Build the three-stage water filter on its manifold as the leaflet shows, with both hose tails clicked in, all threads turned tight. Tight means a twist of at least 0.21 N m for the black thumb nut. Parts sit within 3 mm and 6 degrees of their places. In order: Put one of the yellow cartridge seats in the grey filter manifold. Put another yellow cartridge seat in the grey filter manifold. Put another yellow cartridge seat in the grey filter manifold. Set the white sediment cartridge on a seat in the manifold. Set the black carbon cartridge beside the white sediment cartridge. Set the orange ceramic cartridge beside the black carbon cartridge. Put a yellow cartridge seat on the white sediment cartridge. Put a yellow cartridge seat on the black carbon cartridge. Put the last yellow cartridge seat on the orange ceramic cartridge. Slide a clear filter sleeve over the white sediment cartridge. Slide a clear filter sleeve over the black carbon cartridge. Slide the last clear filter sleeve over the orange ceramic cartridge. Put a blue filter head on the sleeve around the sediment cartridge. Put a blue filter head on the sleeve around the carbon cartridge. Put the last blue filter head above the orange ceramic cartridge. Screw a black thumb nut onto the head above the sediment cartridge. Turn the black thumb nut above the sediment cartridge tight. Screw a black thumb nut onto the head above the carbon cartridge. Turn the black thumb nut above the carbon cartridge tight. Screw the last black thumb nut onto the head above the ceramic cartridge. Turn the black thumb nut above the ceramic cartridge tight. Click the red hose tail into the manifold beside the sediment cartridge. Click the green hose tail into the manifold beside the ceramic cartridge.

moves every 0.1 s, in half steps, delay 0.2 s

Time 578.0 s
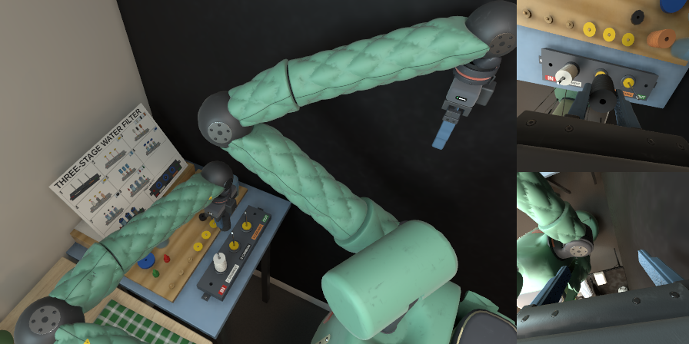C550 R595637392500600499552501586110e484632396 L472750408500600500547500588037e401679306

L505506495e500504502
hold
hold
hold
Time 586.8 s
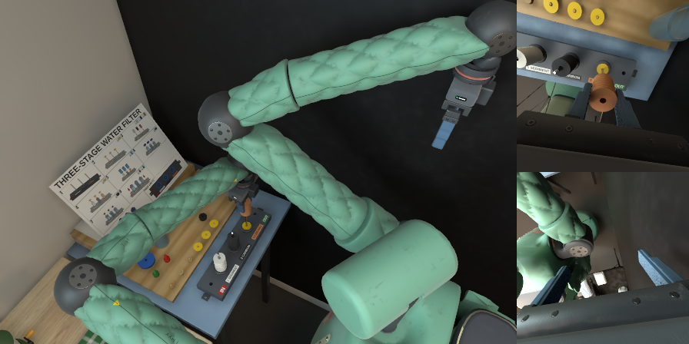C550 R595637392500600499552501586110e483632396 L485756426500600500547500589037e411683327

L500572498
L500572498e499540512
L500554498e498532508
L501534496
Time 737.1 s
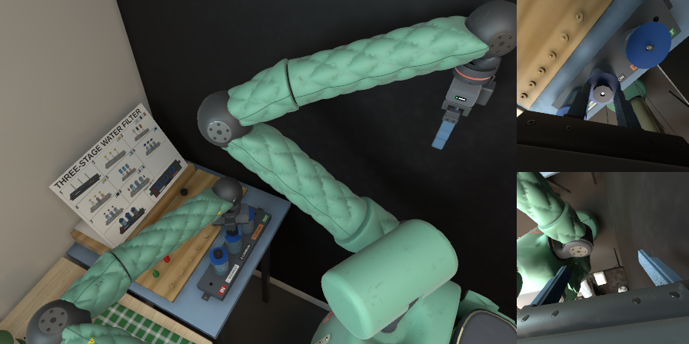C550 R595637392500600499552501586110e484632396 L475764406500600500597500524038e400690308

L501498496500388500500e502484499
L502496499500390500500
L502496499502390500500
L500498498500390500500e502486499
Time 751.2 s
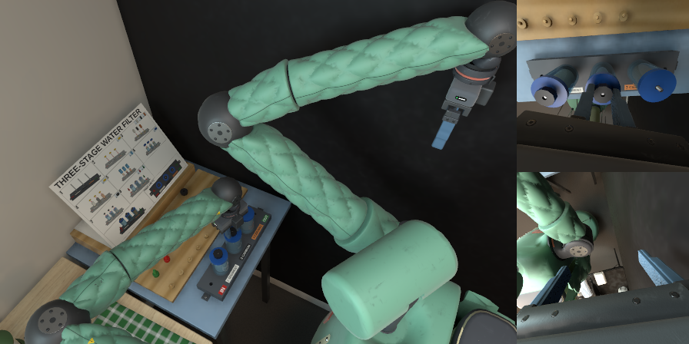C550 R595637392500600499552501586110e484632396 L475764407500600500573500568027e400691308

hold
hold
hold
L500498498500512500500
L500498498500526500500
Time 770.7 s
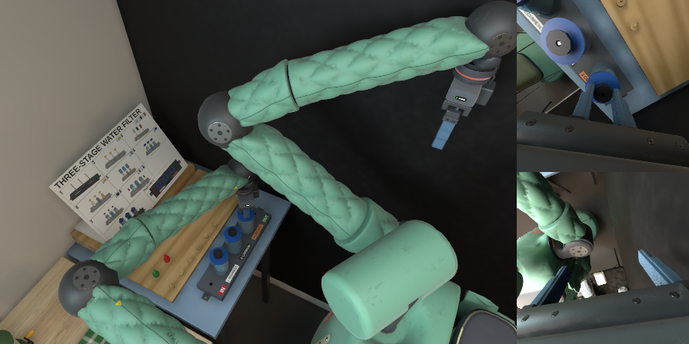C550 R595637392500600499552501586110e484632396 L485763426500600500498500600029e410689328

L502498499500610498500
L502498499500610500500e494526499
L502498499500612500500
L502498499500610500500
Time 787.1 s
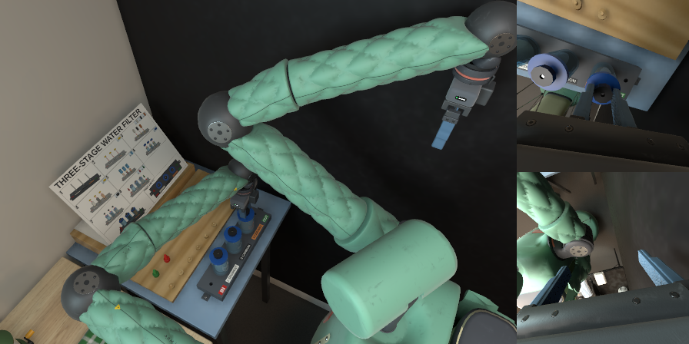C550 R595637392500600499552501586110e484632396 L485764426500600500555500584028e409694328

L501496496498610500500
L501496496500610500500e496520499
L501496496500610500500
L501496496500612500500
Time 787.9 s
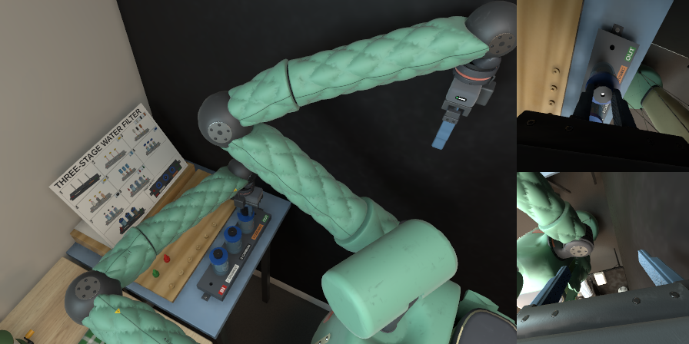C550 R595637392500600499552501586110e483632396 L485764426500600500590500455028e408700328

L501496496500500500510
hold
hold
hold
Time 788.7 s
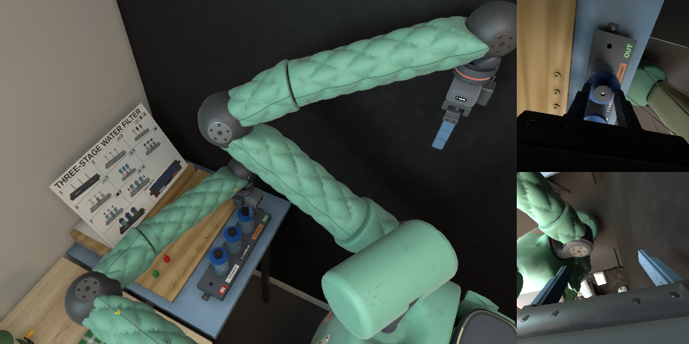C550 R595637392500600499552501586110e483632396 L485764426500600500591500459038e408700328

L500496498500392500500
L501496496500388500500
L501498496500388500500
L501498496500390500500
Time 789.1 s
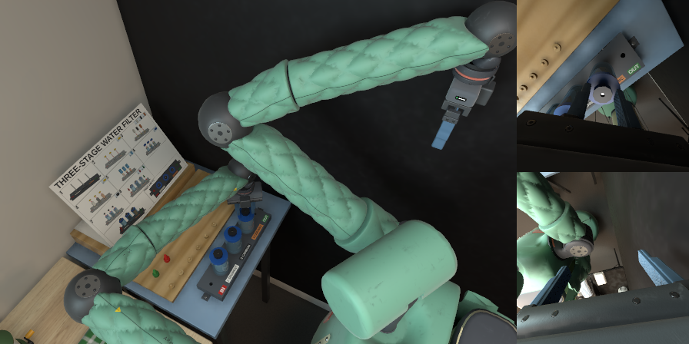C550 R595637392500600499552501586110e484633396 L485764426500600500595500532038e409697328

L500496498500388500500e502488500
L500496498500390500500
L500496498502388500500
L501498496500390500500
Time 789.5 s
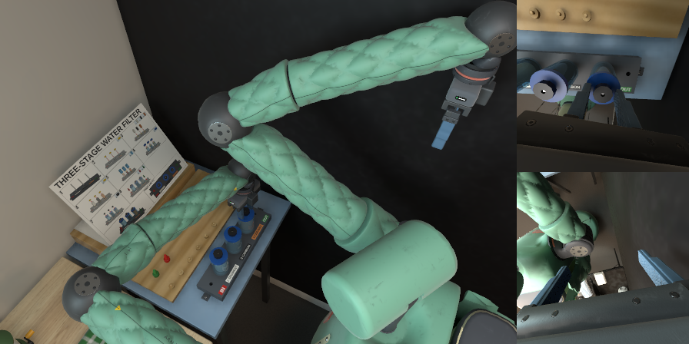C550 R595637392500600499552501586110e484632396 L485764426500600499545500589038e409694328

L501496496500390500500e502484499
L501496496500388500500
L500496498500388500500
L500498498500390500500
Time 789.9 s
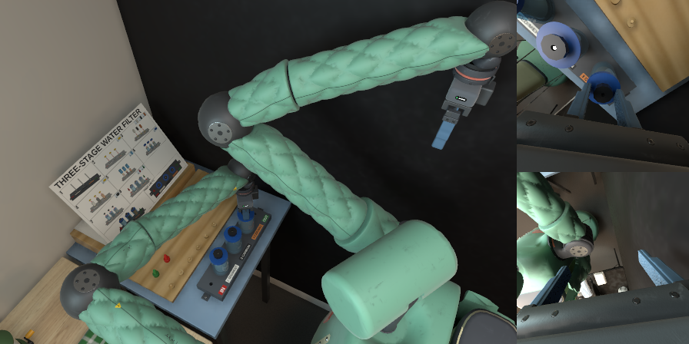C550 R595637392500600499552501586110e484633396 L485764426500600500468500595038e410689328

L501498496500390500500e506480501
L501496496500388500500
L500494498500388500500
L500498498500390500500
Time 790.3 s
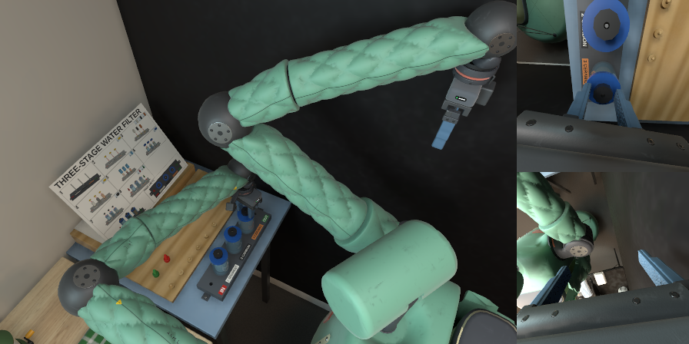C550 R595637392500600499552501586110e484632396 L485764426501600500411501545038e411684328

L500498498500388502500
L501496496500388502500
L501496496502388500500
L501496496502388500500e510472501
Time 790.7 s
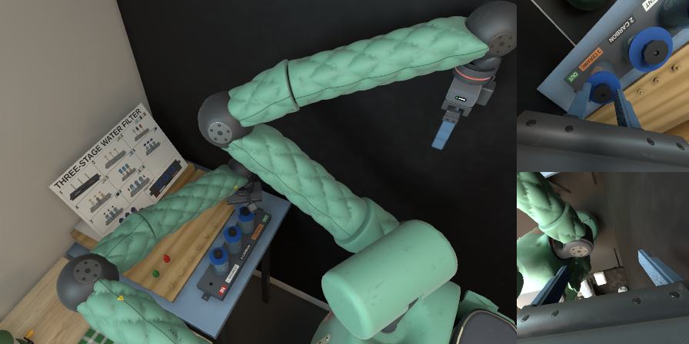C550 R595637392500600499552501586110e484632396 L485764426500600500405500469038e413679328

L501496496500388500500
L502496499500388500500
L500498498500388500500
R501498496 L500498498500388500500e517468506
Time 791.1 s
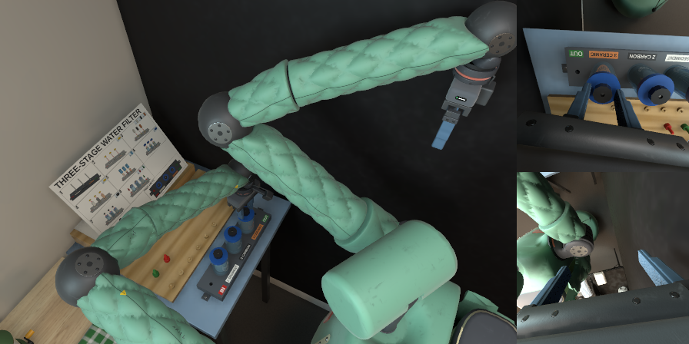C550 R595637392500600499552501586110e484633396 L485764426500600500455500411038e415672328

L501496496500390500500
L503496497500418500500
L501496496500458500500
L499496498500488500500
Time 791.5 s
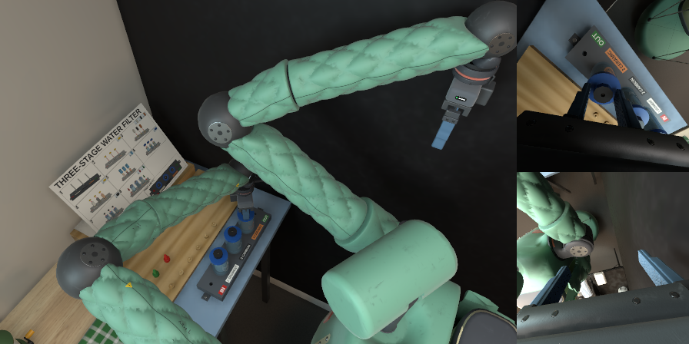C550 R595637392500600499552501586110e483632396 L485764426500600500525500403038e419664329

L499496498
L501498496500500500462
hold
hold
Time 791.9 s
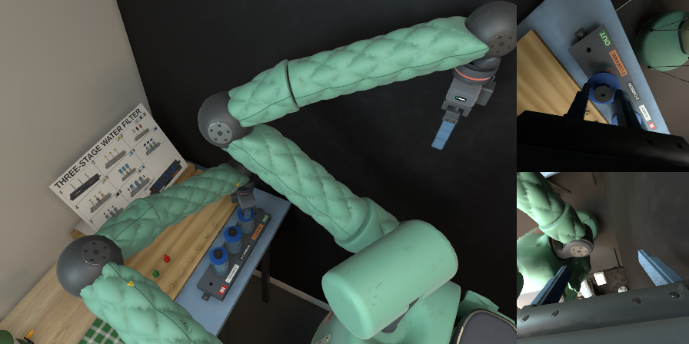C550 R595637392500600499552501586110e483633396 L485764426500600500531500405035e419664329

hold
hold
L502496499500528500500
L502496499500570500500
L502496499502600500500
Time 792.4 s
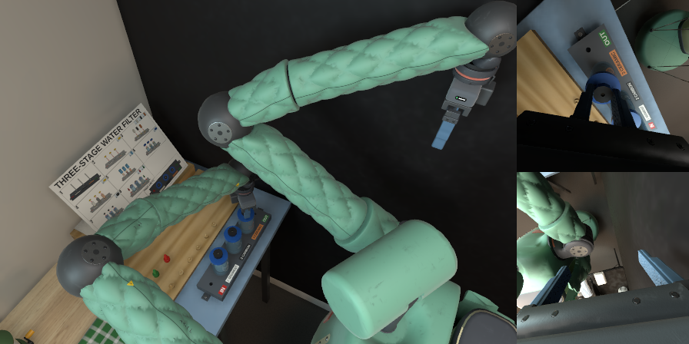C550 R595637392500600499552501586110e484632396 L485764426500600500525500403028e419664329

L502496499500610498500
L503496497500612498500
L503496497500610498500e482544497
L503496497502610499500
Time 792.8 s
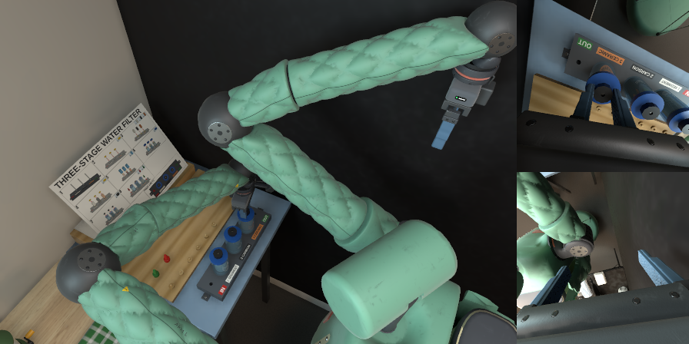C550 R595637392500600499552501586110e484632396 L485764426500600500454500411028e415673328

L503496497502610499500
L503496497500608498500
L503496497500608498500
L503496497500610498500e488538499
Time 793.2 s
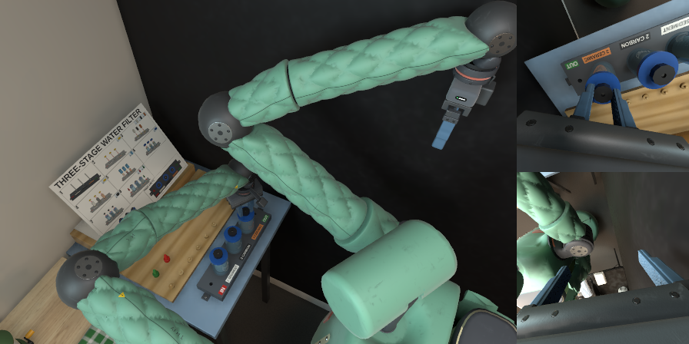C550 R595637392500600499552501586110e484632396 L485764426500600500405500468028e413679328

L501496496500612498500
L501496496500608500500
L501496496500608500500
L501496496500608500500
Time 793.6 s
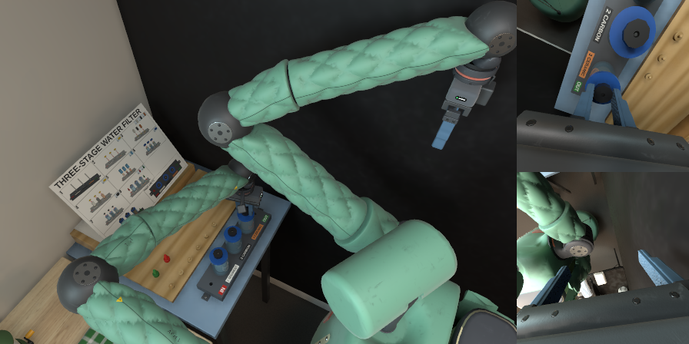C550 R595637392500600499552501586110e484632396 L485764426500600500410500544028e411685328

L501496496500610500500
L501496496500610500500e494530500
L501496496500610500500
L501496496500610500500
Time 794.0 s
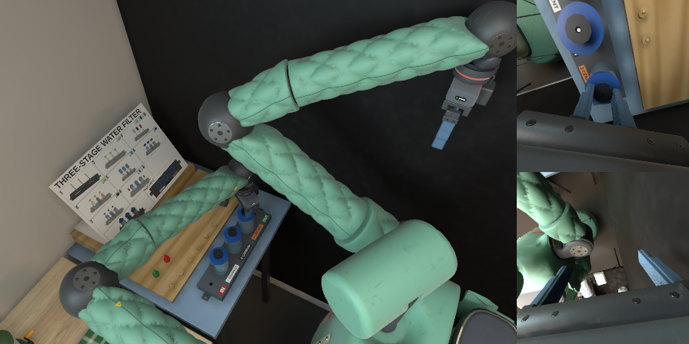C550 R595637392500600499552501586110e484632396 L485764426500600500466500594028e410690328

L500496498500610500500e496524501
L500496498500608500500
L500496498500608500500
L500496498500608500500
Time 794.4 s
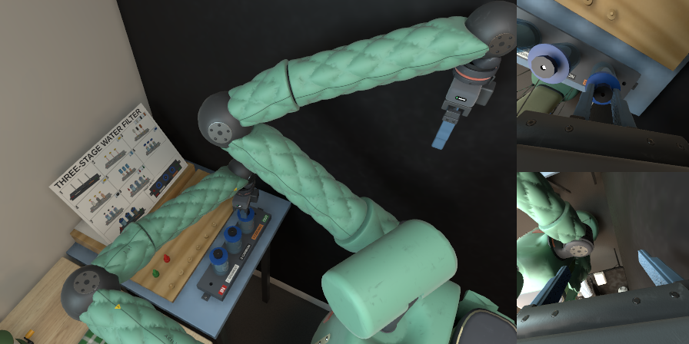C550 R595637392500600499552501586110e483632396 L485764426500600500541500591028e409694328

L500496498500608500500
L500496498500592500500
L500496498500566500500
L500496498500548500500
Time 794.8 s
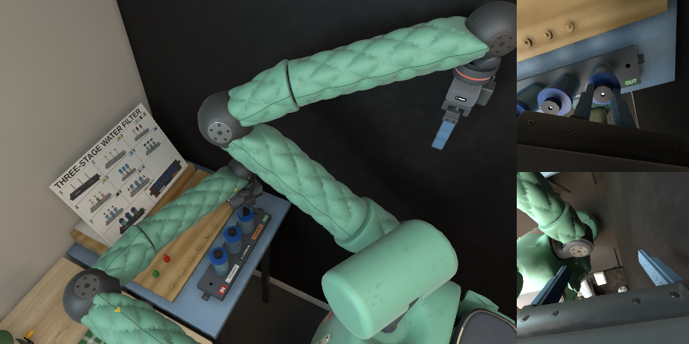C550 R595637392500600499552501586110e483632396 L485764426500600500591500541028e408698328

L500496498500540500500e500504500
L500496498500540500500
L500496498500540500500
L500496498500540500500
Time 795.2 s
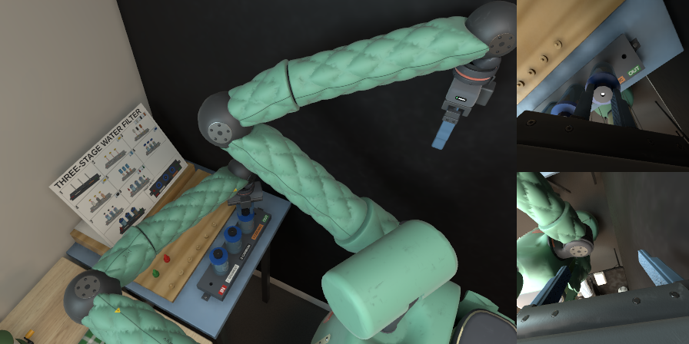C550 R595637392500600499552501586110e484633396 L485764426500600500599500511028e408698328

L500496498500540500500
L500496498500532500500
hold
hold
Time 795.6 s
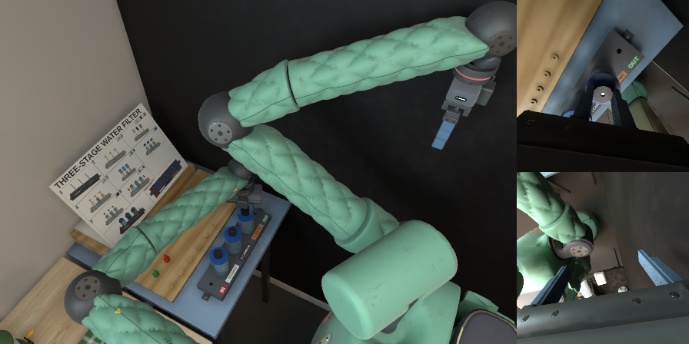C550 R595637392500600499552501586110e484633396 L485764426500600500599500486028e408699328

L500496498500504500515
hold
hold
hold
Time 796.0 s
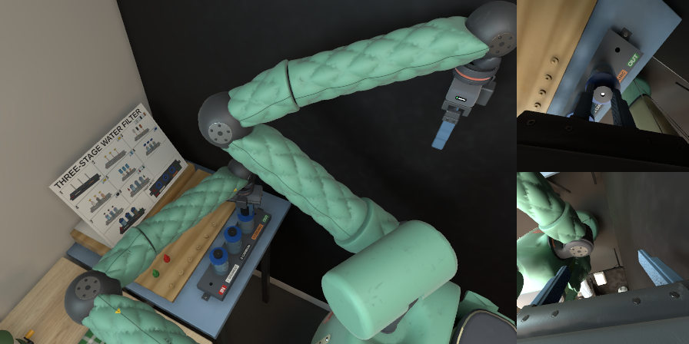C550 R595637392500600499552501586110e484633396 L485764426500600500599500484028e408699328

hold
hold
hold
L503486497
L503468497
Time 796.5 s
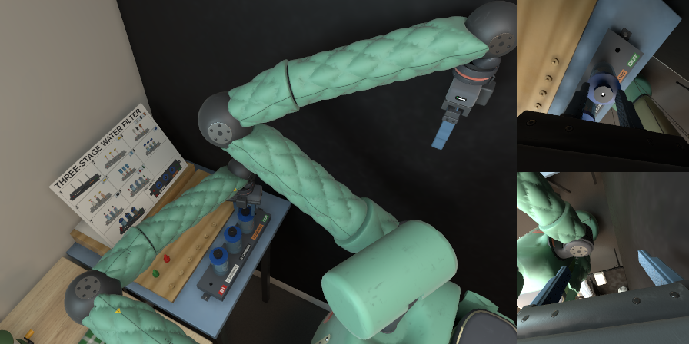C550 R595637392500600499552501586110e484633396 L485764426500600500599500483043e408699328

L490456491500494500500
L471454484500486500500
L445468472500476500500
L423490462500466500500
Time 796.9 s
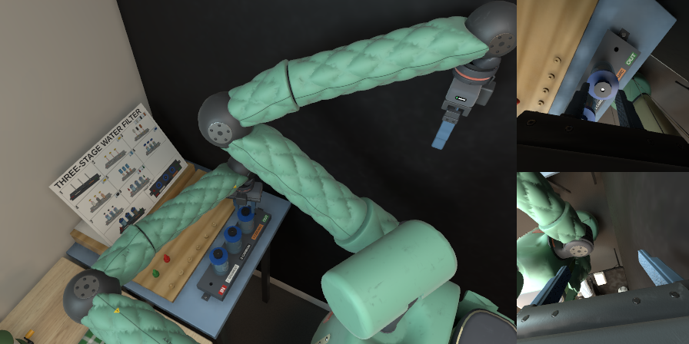C550 R595637392500600499552501586110e484633396 L484758426500600500599500485043e407696325

L410508456500462500500
L404518457500460500500e462510422
L410520458500460500500
L411522459500460500500
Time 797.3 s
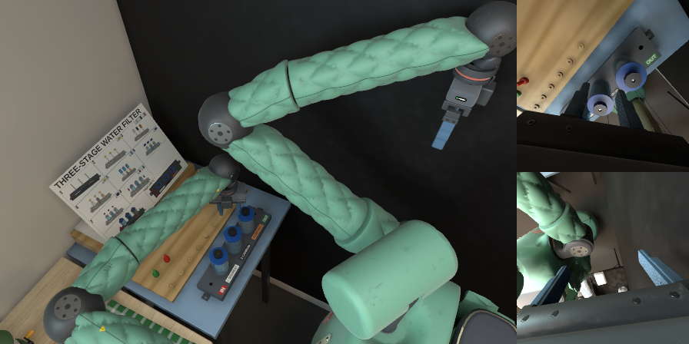C550 R595637392500600499552501586110e484633396 L468757418500600500600500509043e400696311

L410526456500460502500
L408528456500460502500
L410530458500460500500
L410530458500460500500
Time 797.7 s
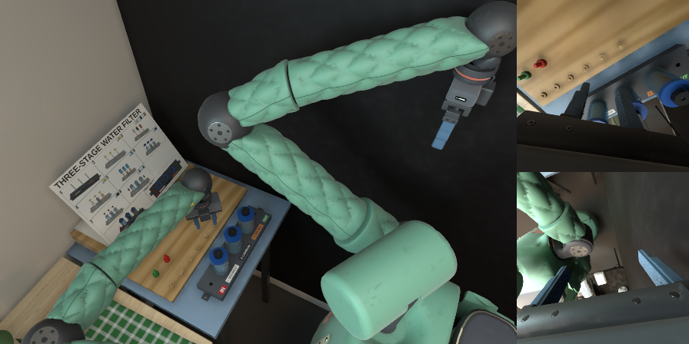C550 R595637392500600499552501586110e484632396 L449763410500600500593500536043e394698296

L413532459500462500500
L417534462500462502500e486520443
L428536467500466500500e491520456
L439534472500470500500
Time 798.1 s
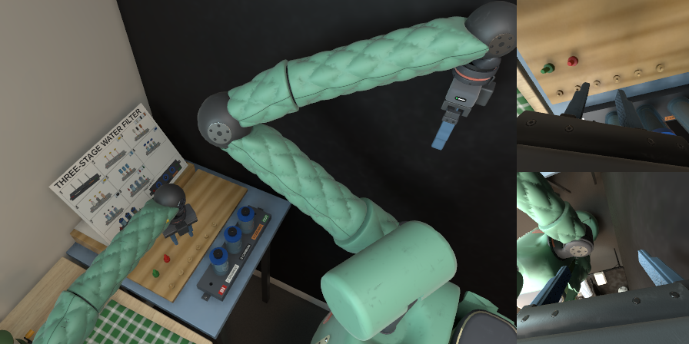C550 R595637392500600499552500586110e484632396 L430770402500600500579500561043e390702282

L460528479500478500500
L474520487500484502500
L489512495500492502500
hold
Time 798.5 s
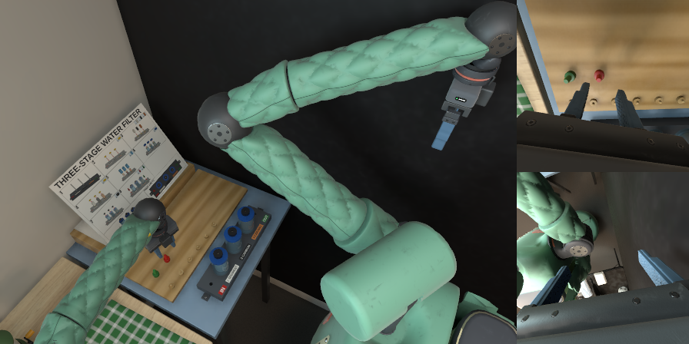C550 R595637392500600500552500586110e484632396 L419777397501600500566500575043e389705275

hold
hold
hold
hold
hold
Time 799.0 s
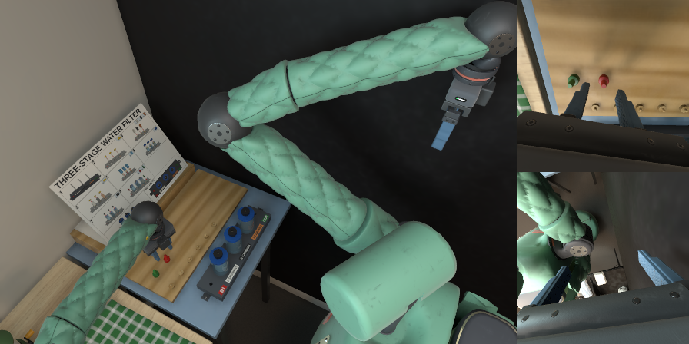C550 R595637392500600500552500586110e484632396 L417778396500600499564500577043e389706275

L504498501
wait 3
L502512500502500500483
L502528500
L502538500
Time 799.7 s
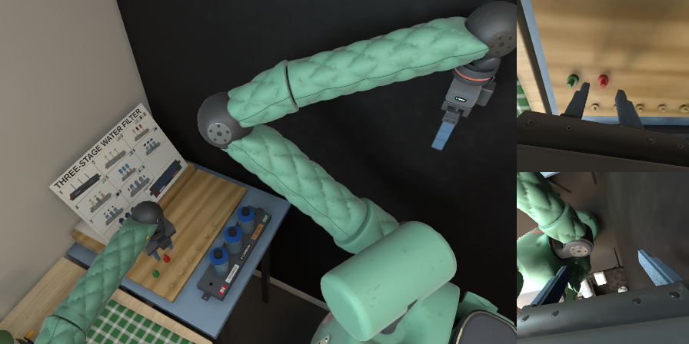C550 R595637392500600500552500586110e484632396 L418779397500600500564500577043e389706275

L502536500
L502528500
L502516500
L502506499
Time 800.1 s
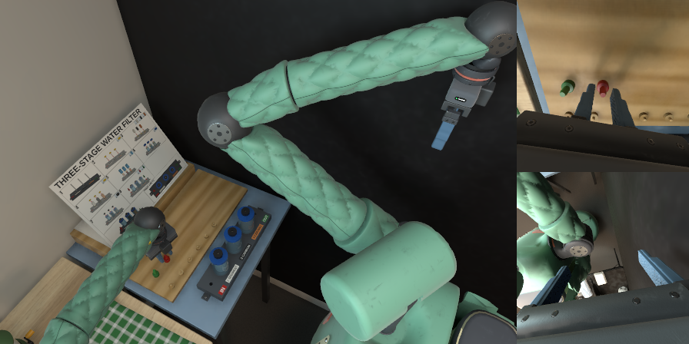C550 R594637392500600500552500586110e484633396 L418787397500600500564500577026e389710276

hold
hold
hold
L502498500500500500474
hold
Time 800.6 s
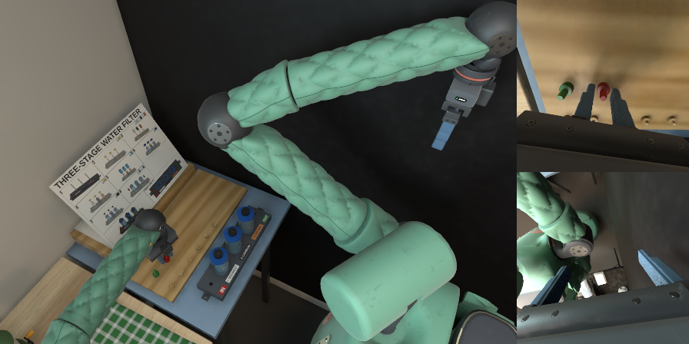C550 R595637392500600500552500586110e484632396 L418788397500600500564500577026e389711276

hold
hold
hold
hold
L502494500
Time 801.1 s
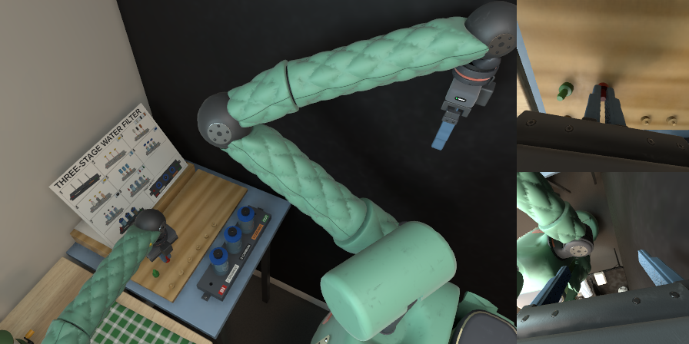C550 R595637392500600500552500586110e484632396 L418788397500600500564500577008e389711276

L502478500
L505462497500502500500
L522452479500512500500
L541456459500524500500
L558462443500532500500e497480464
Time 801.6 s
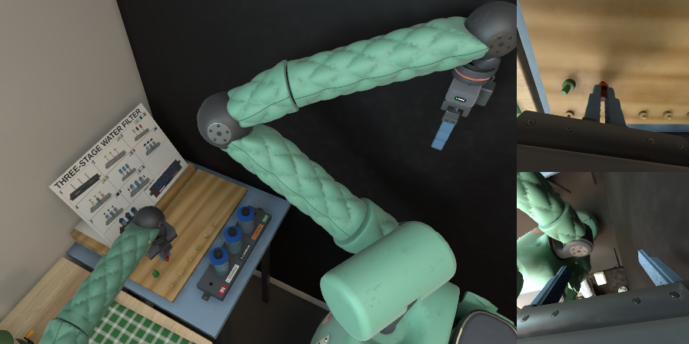C550 R595637392500600499552500586110e484632396 L419782395500600500567500574008e389708274

L572470436500538500500e498482467
L580480436498540500500
L587490442498540500500
L592498449498540500500
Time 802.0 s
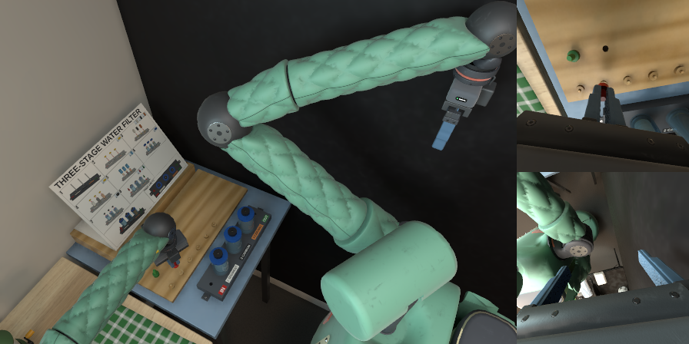C550 R595637391500600500552500586110e484632396 L432776383500600501583500555008e388704267

L591506459500538500500
L584514472500534500500e500510516
L570516483498528500500
L549514494498520500500
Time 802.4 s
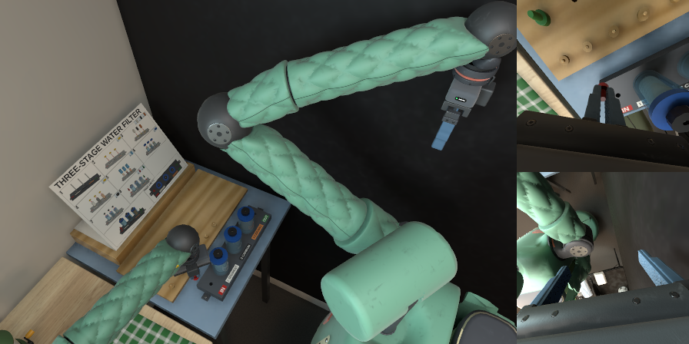C550 R595637392500600500552500586110e484633396 L450777374500600501595500531008e388705267

L535512499500514500500
L518506501
hold
hold
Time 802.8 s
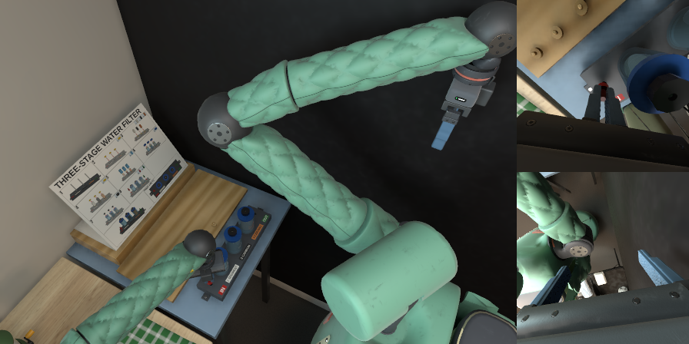C550 R595637392500600499552500586110e483633396 L457780374499600500598500521008e389706271

hold
L502500499
L502502499
L502504499
L502506500
L502508500
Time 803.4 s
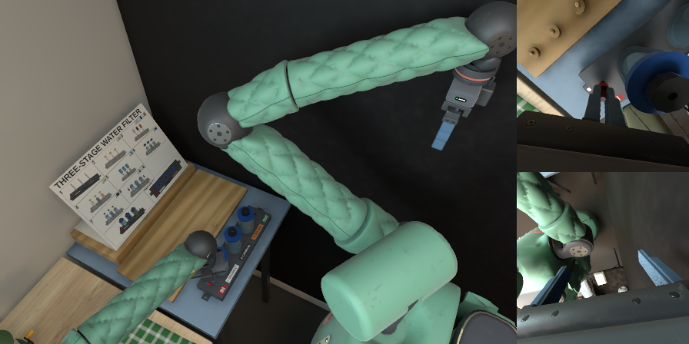C550 R595637392500600500552500586110e484633396 L457781373500600500598500521008e389707271

L502508500
L502506500
L502506500
hold
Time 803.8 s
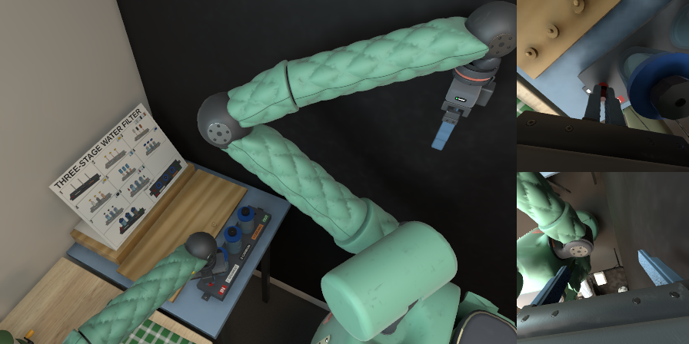C550 R595637392500600500552500586110e484633396 L457783374500600500598500521008e389708271

hold
hold
L502502499
L502508499
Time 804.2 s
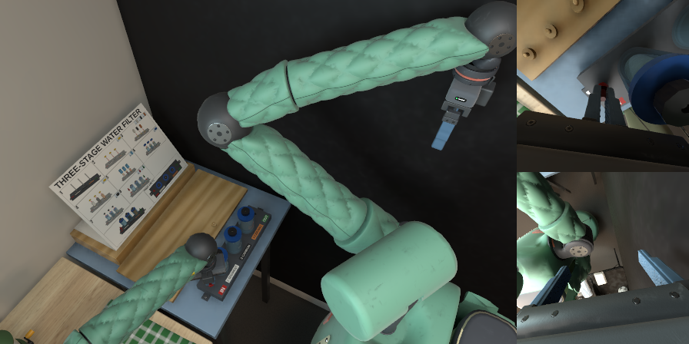C550 R595637392500600500552500586110e484633396 L457784374500600500598500521008e389708271

L502512499
L502514500
L502520500
L502522500
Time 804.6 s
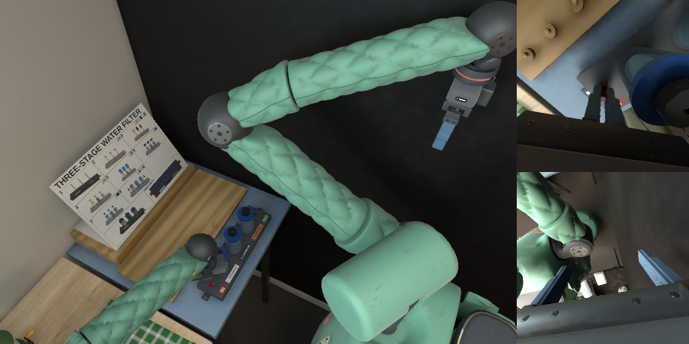C550 R595637391500600500552500586110e483633396 L457784374499600501598500521008e388709271

L502522499
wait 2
L502512499
L502504499
L502500499
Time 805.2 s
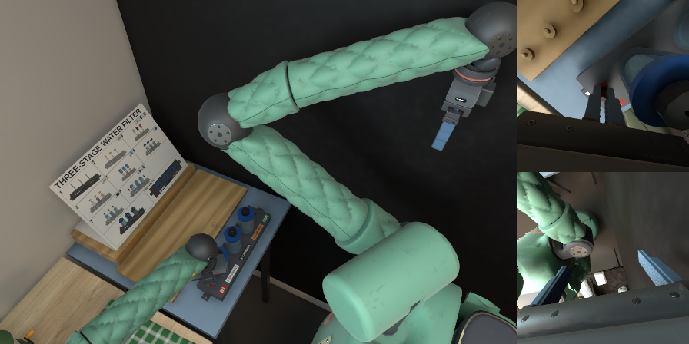C550 R595637392500600500552500586110e483633396 L457784374500600501598500521008e388709271

L502496499
L502494499
hold
hold
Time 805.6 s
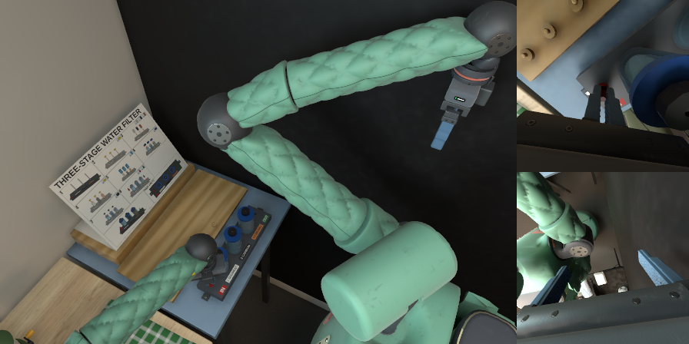C550 R594637392500600499552500586110e484633396 L457784374500600501598500521008e388709271

hold
L502498499
hold
hold
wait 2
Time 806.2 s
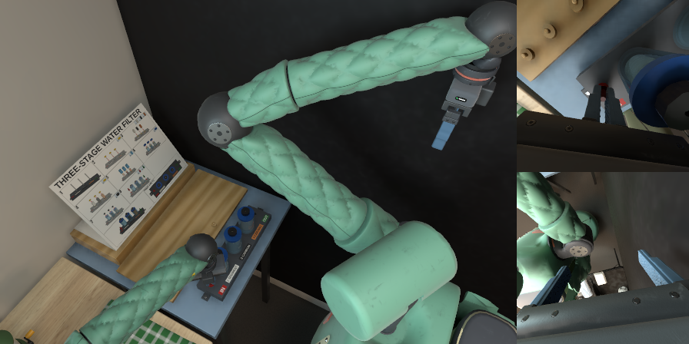C550 R595637392500600500552500586110e484632396 L457784374500600501598500521008e388709271

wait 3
L502498499500500500518
hold
hold
L502498500
hold
L502484500
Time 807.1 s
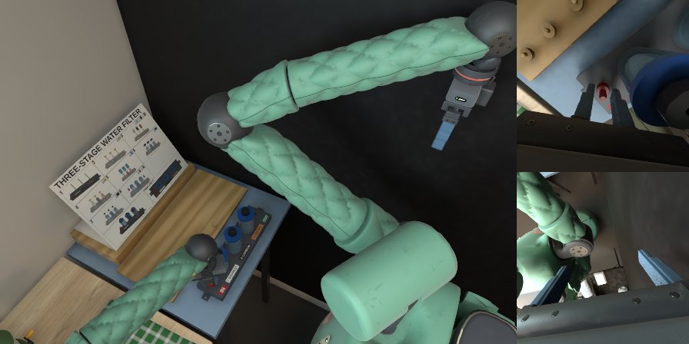C550 R595637392500600500552500586110e484632396 L457784373500600501598500521026e388709271

L502464499
L500444500498494500500
L496436501498484500500
L480436505500474500500
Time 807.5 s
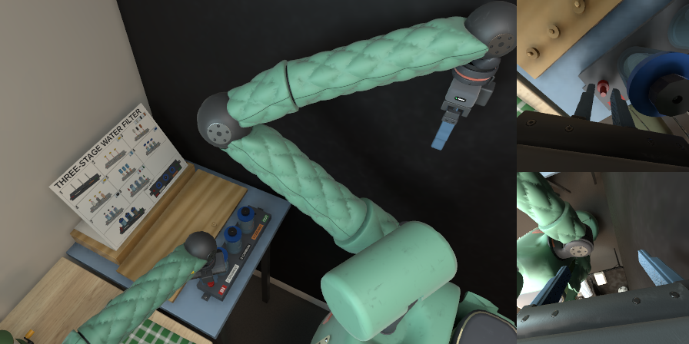C550 R595637392500600500552500586110e484632396 L457778374500600500597500523026e389706270

L461442508500466500500
L445454513500462500500e499478473
L434466514500460500500e500480475
L430478515500460500500
